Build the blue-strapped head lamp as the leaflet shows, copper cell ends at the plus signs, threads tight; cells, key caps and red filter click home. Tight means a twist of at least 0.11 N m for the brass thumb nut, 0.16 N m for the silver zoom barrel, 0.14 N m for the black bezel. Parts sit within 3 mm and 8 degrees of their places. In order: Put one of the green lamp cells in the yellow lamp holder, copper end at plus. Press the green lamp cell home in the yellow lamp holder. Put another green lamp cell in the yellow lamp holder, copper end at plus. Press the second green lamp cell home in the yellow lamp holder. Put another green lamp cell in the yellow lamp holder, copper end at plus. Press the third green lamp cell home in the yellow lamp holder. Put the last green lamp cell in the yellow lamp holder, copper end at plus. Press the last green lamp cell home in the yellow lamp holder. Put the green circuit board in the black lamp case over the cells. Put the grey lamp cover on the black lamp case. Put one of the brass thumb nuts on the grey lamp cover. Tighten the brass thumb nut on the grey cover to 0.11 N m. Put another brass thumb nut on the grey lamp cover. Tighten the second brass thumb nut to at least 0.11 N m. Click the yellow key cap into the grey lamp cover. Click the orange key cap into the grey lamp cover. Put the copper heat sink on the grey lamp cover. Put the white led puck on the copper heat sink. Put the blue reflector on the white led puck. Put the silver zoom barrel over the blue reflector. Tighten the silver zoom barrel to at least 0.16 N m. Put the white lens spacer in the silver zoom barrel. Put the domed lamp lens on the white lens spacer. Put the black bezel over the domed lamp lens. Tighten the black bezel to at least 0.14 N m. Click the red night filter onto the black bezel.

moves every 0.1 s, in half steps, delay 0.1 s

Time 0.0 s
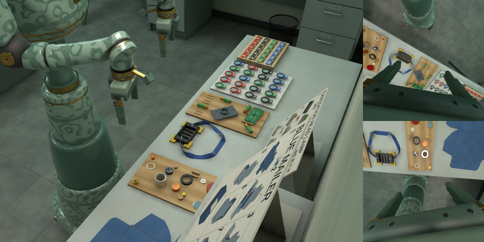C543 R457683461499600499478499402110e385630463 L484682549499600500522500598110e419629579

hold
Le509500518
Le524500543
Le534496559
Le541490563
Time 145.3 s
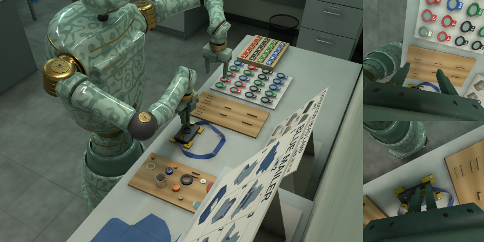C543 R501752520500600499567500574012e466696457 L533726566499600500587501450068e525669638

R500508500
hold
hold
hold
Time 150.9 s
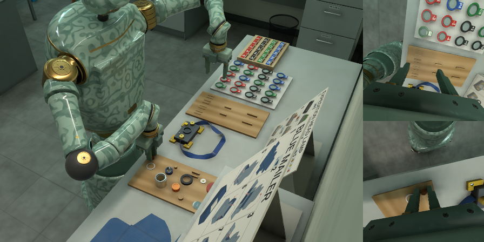C543 R469757479499600499550501586018e426699421 L533726566499600500587501450068e525669638

R498500499501500498497
hold
hold
hold
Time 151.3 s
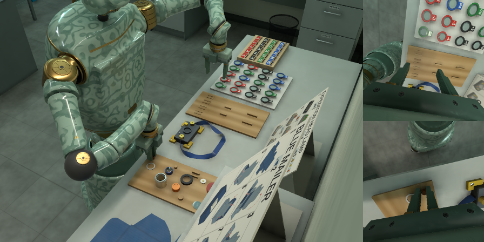C543 R468757479500600500550500586015e425699421 L533726566499600500587501450068e525669638

R499500502499500502496
hold
hold
hold
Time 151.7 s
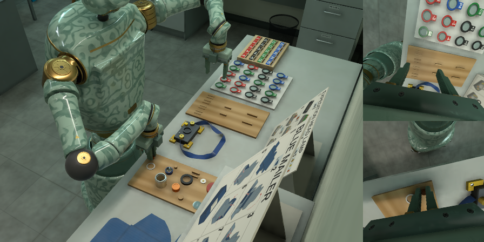C543 R468758479499600499550501586013e426699421 L533726566499600500587501450068e525669638

R500498500501500498494
R500498500501500498494
R498500499500500500494
hold
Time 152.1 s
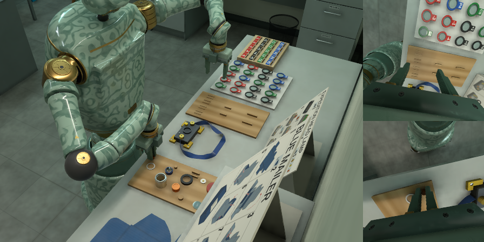C543 R468757479500600500550500586012e425699421 L533726566499600500587501450068e525669638

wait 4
R500494500
R503488505
R520474523498496499500
R539462548498490499500
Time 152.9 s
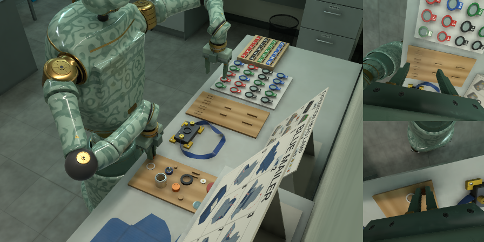C543 R469756480500600499550500587012e429697422 L533726566499600500587501450068e525669638

R559462571500486500500
R572470586502484501500
R576482591500484500500
R572494586501484498500e580508580
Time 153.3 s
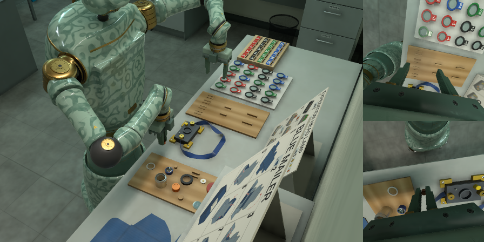C543 R483749496499600499541501591012e451693436 L533726566499600500587501450068e525669638

R551508564501488498500
R530520539
R512516514503498499500
R503506503
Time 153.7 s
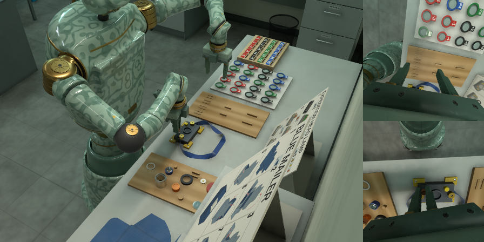C543 R493751508499600499534502594012e458697445 L533726566499600500587501450068e525669638

R500500500501500498500
hold
hold
hold
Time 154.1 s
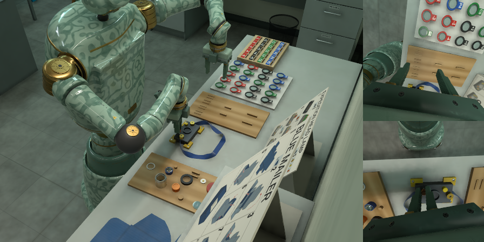C543 R493751508500600499534501594012e458697445 L533726566499600500587501450068e525669638

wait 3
R500502500
R500504500
R498508499
R498510499
R500510500
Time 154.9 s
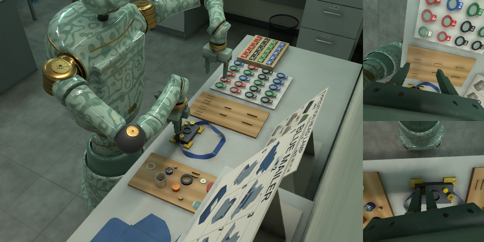C543 R493753508500600499534501594012e458698445 L533726566499600500587501450068e525669638

R500508500
R500506500
hold
hold
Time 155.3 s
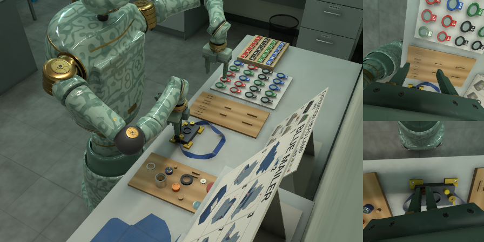C543 R493754508500600499534501594012e458699445 L533726566499600500587501450068e525669638

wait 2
R498508499
R498512499
R498512499
hold
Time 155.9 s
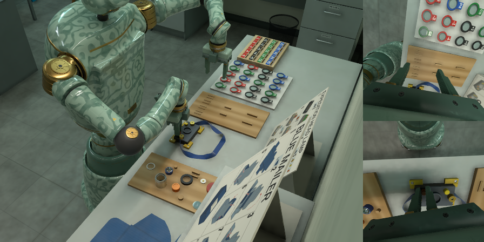C543 R493754508501600499534500594012e457699445 L533726566499600500587501450068e525669638

hold
R498504499
R498498499
R498496499
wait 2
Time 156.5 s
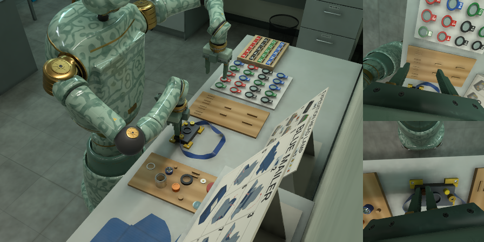C543 R493754508500600499534501594012e458699445 L533726566499600500587501450068e525669638

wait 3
R500500500
R500502500
hold
R499500502500500500510
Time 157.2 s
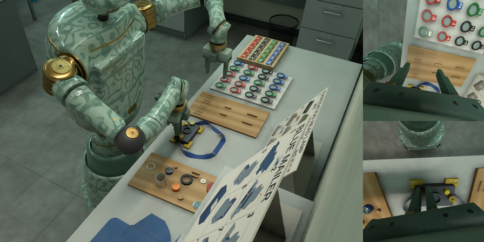C543 R493754507500600499534501594012e457699445 L533726566499600500587501450068e525669638

R499500502500500500506
hold
R498500499
hold
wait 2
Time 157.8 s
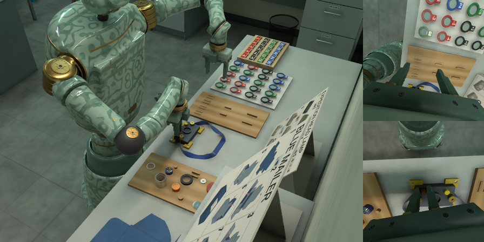C543 R493754508500600499534501594018e457699445 L533726566499600500587501450068e525669638

R500488500
R499476496500498500500
R498468468500490500500
R497466436500482500500
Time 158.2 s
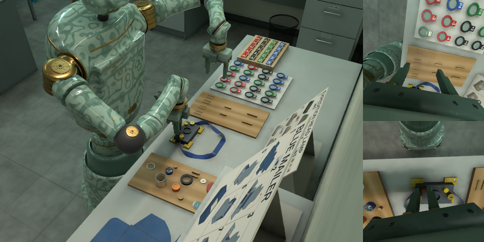C543 R493750505500600499531501595018e457696443 L533726566499600500587501450068e525669638

R498474407500476500500e449492442
R498482388500470500519e434500437
R496490381499468502500e426502441
R494496379499466502500
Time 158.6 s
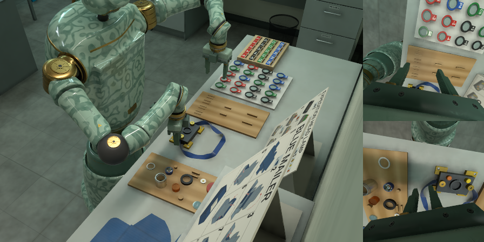C543 R493746482500600500510500600037e443695430 L533726566499600500587501450068e525669638

R497502377500466500500
R496506379498466499500
R497510384498468499500
R497514390498470499500
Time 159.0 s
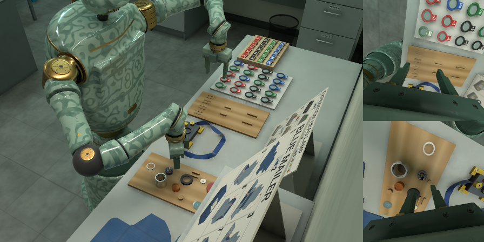C543 R492747455500600500484500599037e428696422 L533726566499600500587501450068e525669638

R496520419500478500500
R499522451500486500500
R501514477
R500506494498498499500
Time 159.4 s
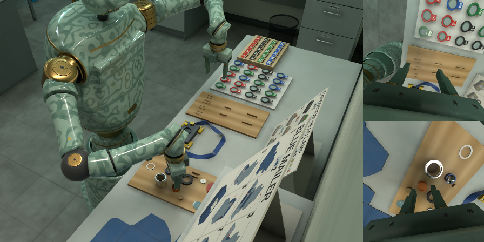C543 R491751442499600500472500596037e423699420 L533726566499600500587501450068e525669638

hold
hold
hold
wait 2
R499512502
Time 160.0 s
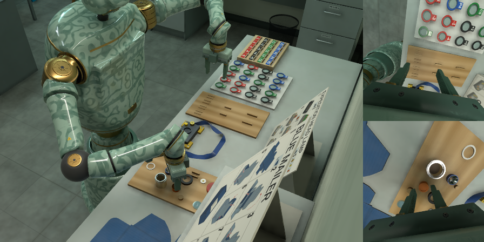C543 R491751442500600499472500596037e423699421 L533726566499600500587501450068e525669638

R499524502
R499524502
R500516500
hold
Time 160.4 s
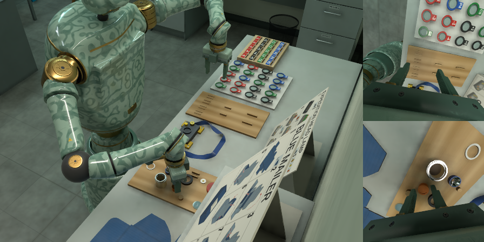C543 R491756442499600500472500596037e423701422 L533726566499600500587501450068e525669638

hold
hold
R497500501500500500496
hold
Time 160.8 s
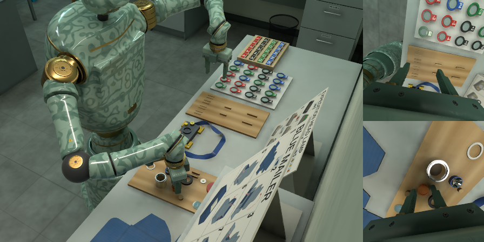C543 R491756442500600499472500596035e422701422 L533726566499600500587501450068e525669638

R500500500500500500497
hold
R500498500500500500496
hold
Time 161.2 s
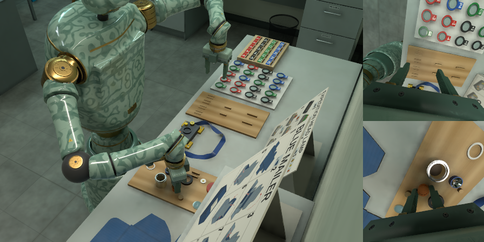C543 R491756442500600500472500596027e423701422 L533726566499600500587501450068e525669638

R497498501500500500490
hold
R500500500
hold
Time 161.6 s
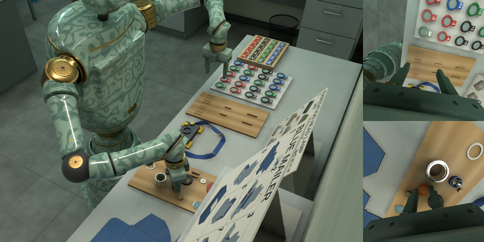C543 R491756442499600500472500596027e422701422 L533726566499600500587501450068e525669638

hold
hold
R499492502
R499484504
R503472524500496500500
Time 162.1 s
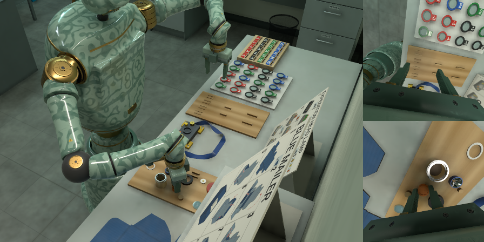C543 R491755443500600500472500596027e423701421 L533726566499600500587501450068e525669638

R507464550500490500500
R511464579500486500500
R515470599500482500500
R516478608500480500500
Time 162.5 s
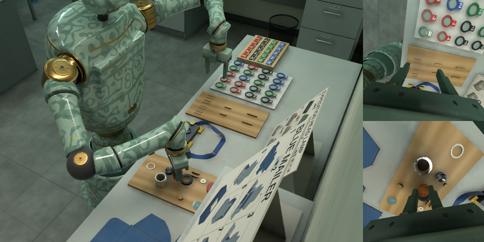C543 R493748456500600499464501593027e431698424 L533726566499600500587501450068e525669638

R516482608500480500500
R516486610500482500500
R516490610500482500500
R516494610502480501500e567508559
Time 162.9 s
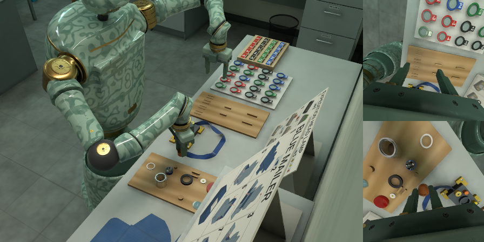C543 R497745480500600499451501587027e447697433 L533726566499600500587501450068e525669638

R516496608502480501500
R515504605500482500500
R514510597501482498500
R510516568501488498500
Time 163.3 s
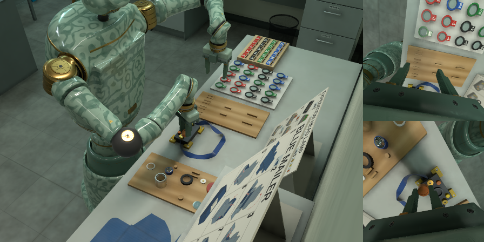C543 R501746503499600498439501579027e460699448 L533726566499600500587501450068e525669638

R504522539503494499500
R502514515503496499500
hold
hold
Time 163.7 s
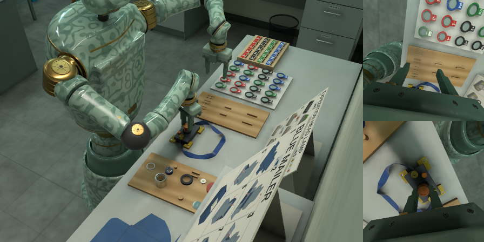C543 R502749511500600499435501576027e461701452 L533726566499600500587501450068e525669638

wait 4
R499500502
hold
hold
R498498499
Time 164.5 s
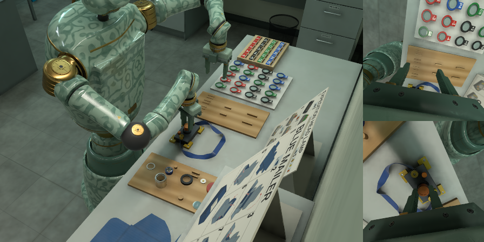C543 R502749511500600499435501576027e461702452 L533726566499600500587501450068e525669638

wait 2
R500500500
R500504500
R499508502
R498508499
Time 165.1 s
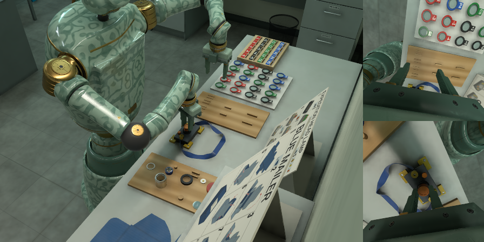C543 R502750511500600499435500576027e461702453 L533726566499600500587501450068e525669638

R498508499
R500508500
R500508500
R499508502
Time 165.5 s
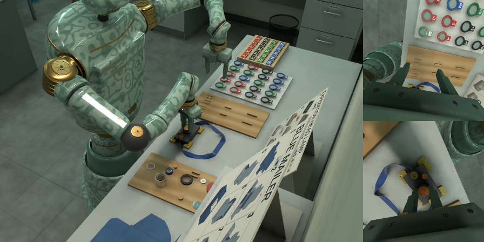C543 R502752511500600499435501576027e460704453 L533726566499600500587501450068e525669638

hold
R498500499
hold
hold
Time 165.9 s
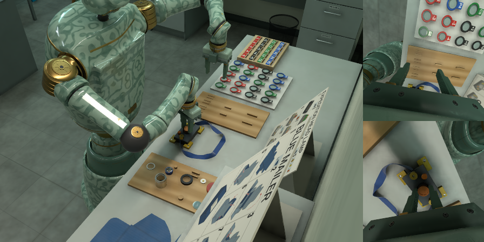C543 R502753511500600499435501576027e460704453 L533726566499600500587501450068e525669638

hold
R500500500500500500510
R500500500500500500506
hold
hold
